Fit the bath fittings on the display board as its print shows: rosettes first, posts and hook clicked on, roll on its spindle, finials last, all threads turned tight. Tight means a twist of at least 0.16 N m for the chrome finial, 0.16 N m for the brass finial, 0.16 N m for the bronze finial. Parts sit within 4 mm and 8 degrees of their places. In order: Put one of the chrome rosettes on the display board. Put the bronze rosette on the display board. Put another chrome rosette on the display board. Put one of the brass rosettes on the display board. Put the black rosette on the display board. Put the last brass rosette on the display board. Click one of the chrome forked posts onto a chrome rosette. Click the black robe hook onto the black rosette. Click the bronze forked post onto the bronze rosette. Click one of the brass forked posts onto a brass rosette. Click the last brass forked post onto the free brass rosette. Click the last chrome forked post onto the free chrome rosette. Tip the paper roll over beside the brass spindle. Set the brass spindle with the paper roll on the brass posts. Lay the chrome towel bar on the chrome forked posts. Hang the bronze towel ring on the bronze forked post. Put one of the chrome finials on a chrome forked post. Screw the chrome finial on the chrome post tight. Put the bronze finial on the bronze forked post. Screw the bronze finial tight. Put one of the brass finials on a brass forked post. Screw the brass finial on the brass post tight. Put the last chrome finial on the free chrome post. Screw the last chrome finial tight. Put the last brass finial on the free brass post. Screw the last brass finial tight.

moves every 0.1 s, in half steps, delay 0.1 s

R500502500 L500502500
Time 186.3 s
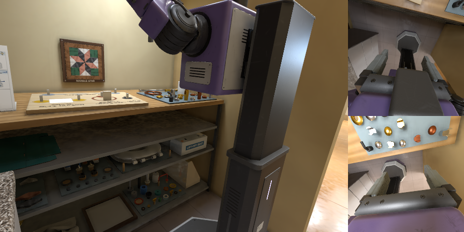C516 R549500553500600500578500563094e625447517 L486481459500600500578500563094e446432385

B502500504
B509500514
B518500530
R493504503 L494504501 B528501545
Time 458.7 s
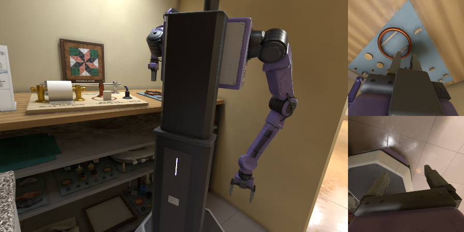C516 R605672457500600500590500456094e629537452 L466536606499600499518501598028e496439540

L507544507
L500528500
L500516500
hold
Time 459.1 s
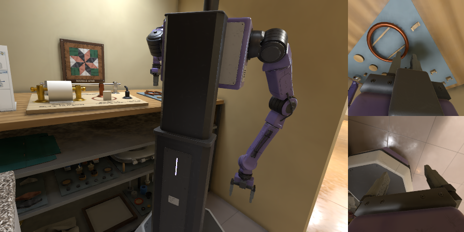C516 R605672457500600500590500456094e629537452 L469544608500600500519500598028e497444544

hold
hold
hold
L498526502
L497550504500502500500
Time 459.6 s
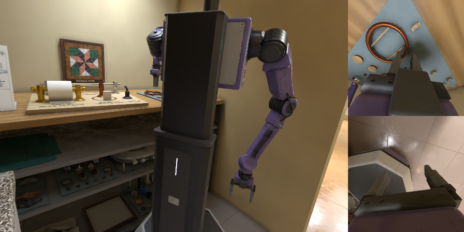C516 R605672457500600500590500456094e629537452 L469545608500600500519500598028e497444544

L497570504e499542522
L497570504
L498552502
hold
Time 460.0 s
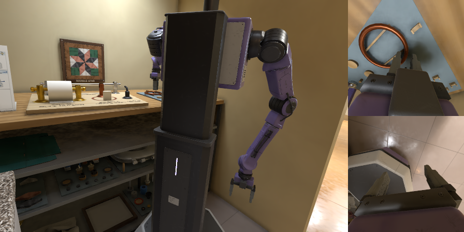C516 R605672457500600500590500456094e629537452 L469554609500600500520500598028e496449547

L500512498
L500504498500500500472
hold
hold
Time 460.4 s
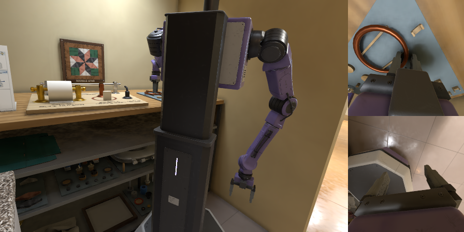C516 R605672457500600500590500456094e629537452 L468557609500600500520500598014e496452548

hold
L500500500
L500486500
L500470500
L500458500
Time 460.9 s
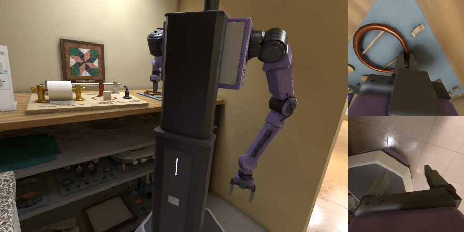C516 R605672457500600500590500456094e629537452 L468556609500600500520500598014e496450547

L500458500
L500470498
hold
L500494500
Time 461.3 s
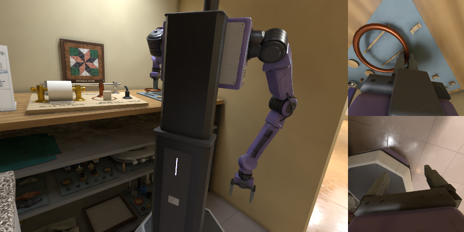C516 R605672457500600500590500456094e629537452 L469550609500600500520500598014e496447545

hold
hold
hold
L497472493
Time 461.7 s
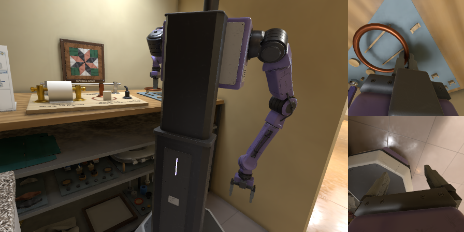C516 R605672457500600500590500456094e629537452 L469550609500600500520500598014e496447545

L490444486
L474422460500502500500
L454420431e497426451
L436436402498504500500
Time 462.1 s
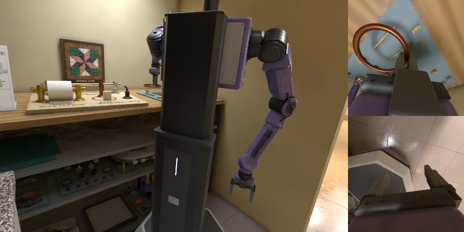C516 R605672458500600500590500456094e629537452 L466541606500600500520500598014e496442543

L424454386498504500500
L419472379
L415484376
L413490374498502500500
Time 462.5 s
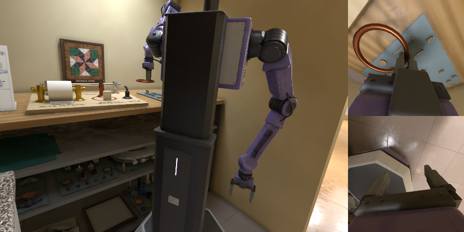C516 R605672457500600500590500456094e629537452 L455533589500600501522499598014e494430534

L414494372498504502500e466458457
L414496372e464462458
L416496372498504502500e461466460
L416496372e455468459
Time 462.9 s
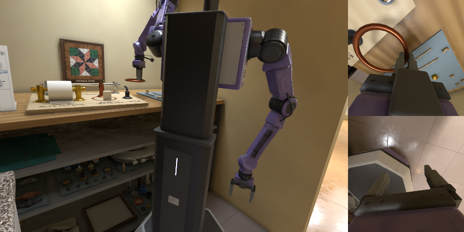C516 R605672457500600500590500456094e629537452 L441532569500600501524499597014e488422526

L415494374498502500500e451472461
L414496372498502500500e449476460
L413496374e456484469
L416498372498504502500e468494487
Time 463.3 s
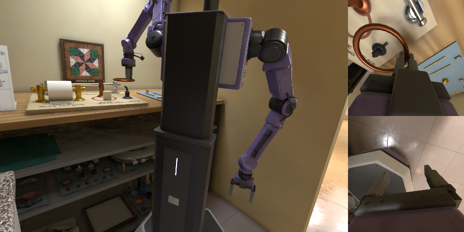C516 R605672457500600500590500456094e629537452 L427531549500600501525499597014e480417520

L415500374e470502500
L420504383498504502500e468510512
L428508397e462512513
L446516423e465514515
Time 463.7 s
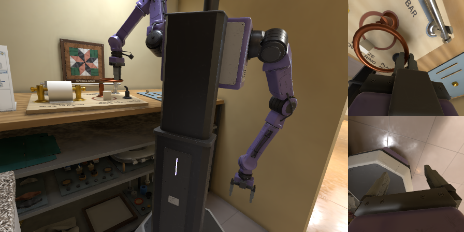C516 R605672457500600500590500456094e629537452 L415531530500600501527499596014e473417518

L465520450e473516516
L481520475e485516520
L492516489e495514520
Le500508514
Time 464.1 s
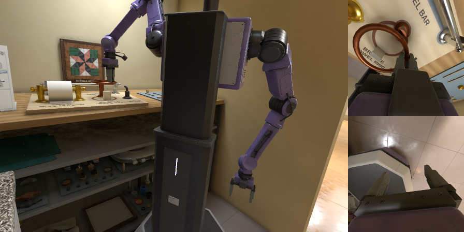C516 R605672457500600500590500456094e629537452 L409533522500600500528500596014e468419520

L500506498
hold
hold
hold
L500502500
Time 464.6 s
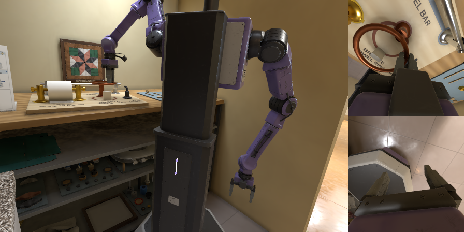C516 R605672457500600500590500456094e629537452 L409534522500600500528500596014e468420521

L496502499
L490504501
L488506500
L486508502
L490510501
